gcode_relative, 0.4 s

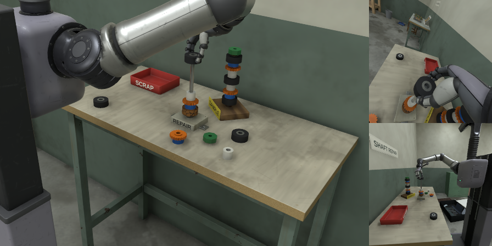R 455 -132 1019, -30 17 -94, 50 87 0, 44, tips 12 9 105, 20 66 105, 5 66 105, -8 34 50. Base. Camera -429 -761 1396, 70 52 -48, 61 -79 4

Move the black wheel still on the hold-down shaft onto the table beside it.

G91 G1 X-0.1 Y-0.5 Z5.7 A0.0 B0.0 C0.0 S29.0
M100 (ring) 0.0 0.5 -0.9
